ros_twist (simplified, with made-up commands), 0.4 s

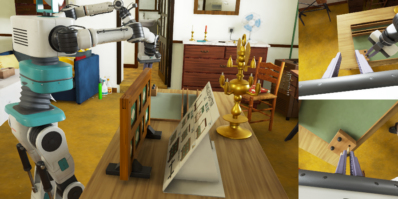R 635 -67 117, 11 29 -95, -95 30 -2, 11. L 701 44 333, 40 -45 -80, -74 -67 0, 47. Base. Camera -592 -1463 546, 64 71 -29, 75 -66 3

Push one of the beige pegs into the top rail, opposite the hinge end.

right_twist: {linear: {x: 0.048, y: -0.015, z: 0.190}, angular: {x: 0.21, y: -0.55, z: 0.23}}
right_gripper: {position: 0.000}
left_twist: {linear: {x: 0.001, y: 0.000, z: -0.001}, angular: {x: 0.00, y: 0.00, z: 0.00}}
left_gripper: {position: 0.047}
cmd_vel: {linear: {x: 0.000, y: 0.000}, angular: {z: 0.000}}
